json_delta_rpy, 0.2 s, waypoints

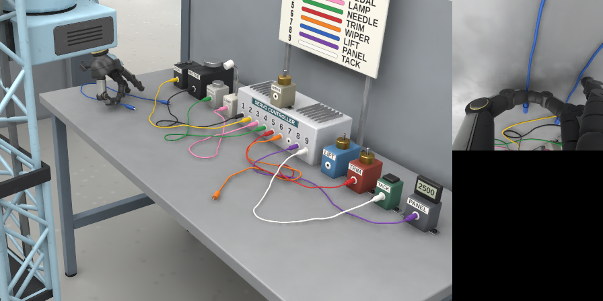R 615 496 16, 17 -23 -96, 94 31 9, 0, tips 0 -11 159, 30 108 169, 0 7 162, -30 112 167. Camera -595 -1159 866, 65 61 -45, 70 -72 4

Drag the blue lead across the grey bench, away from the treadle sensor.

{"arm": {"position": {"x": -7.1, "y": 1.6, "z": 0.0}, "rotation": {"roll": 0.0, "pitch": 0.2, "yaw": -0.1}, "thumb": {"thumb_x": 0.0, "thumb_y": 4.0, "thumb_z": -2.0}, "index": {"index_x": 0.0, "index_y": 0.5, "index_z": -0.5}, "middle": {"middle_x": 0.0, "middle_y": -6.9, "middle_z": -4.0}, "ring": {"ring_x": 0.0, "ring_y": -4.2, "ring_z": 2.2}}}
